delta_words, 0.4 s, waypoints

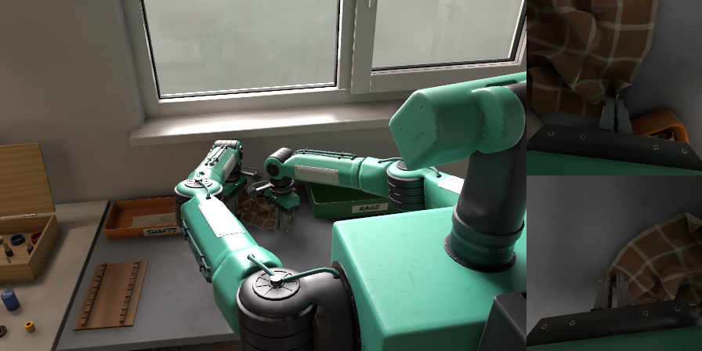R 20 814 1042, -1 100 -1, -58 0 82, 8. L -131 814 1121, 0 100 0, -50 0 -86, 3. Base. Camera 829, -2 52 85, 100 4 0

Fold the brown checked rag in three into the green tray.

R up 11 away 1 tipaway 0 open 7 L right 0 tipaway 1 open 2 B500499500
